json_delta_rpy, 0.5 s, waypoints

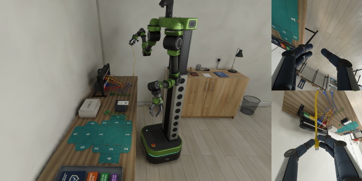R 223 -757 1313, 62 34 -71, -48 88 1, 6, tips 0 -13 144, 12 9 146, -12 12 147. L 280 427 962, 33 35 -88, -94 6 -33, 22, tips 0 20 146, 12 -19 147, -12 -19 147. Base. Camera 662 1357 1706, -21 -86 -46, -97 24 -1

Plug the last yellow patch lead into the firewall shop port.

{"right": {"position": {"x": 0.1, "y": -0.2, "z": -0.5}, "grip": 0.00, "thumb": {"thumb_x": 0.0, "thumb_y": 13.2, "thumb_z": -5.9}, "index": {"index_x": 0.0, "index_y": -10.9, "index_z": -4.6}, "middle": {"middle_x": 0.0, "middle_y": -12.2, "middle_z": -4.9}}, "left": {"position": {"x": 0.0, "y": -0.2, "z": -0.4}, "grip": 0.17, "thumb": {"thumb_x": 0.0, "thumb_y": -0.4, "thumb_z": 0.2}, "index": {"index_x": 0.0, "index_y": 0.2, "index_z": 0.3}, "middle": {"middle_x": 0.0, "middle_y": 0.2, "middle_z": 0.3}}}
